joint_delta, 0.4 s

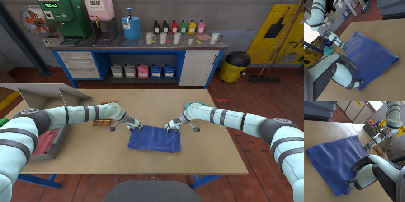R joints 54 45 -77 81 118 -50 -50, 437 -123 872, 0 0 -100, 0 100 0, 29, tips 12 19 104, 18 60 105, 3 60 105. L joints 61 43 -87 80 123 -42 -51, 440 99 872, 0 0 -100, 0 100 0, 29, tips 12 -18 104, 18 -60 105, 4 -60 105. Torso joints 371. Base. Head 0 45. Camera 87 0 1503, 69 0 -72, 0 -100 0

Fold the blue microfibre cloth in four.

R493492502488500501490501t500499500i500500500 L493493503489501499492501t500501500i500500500m500500500
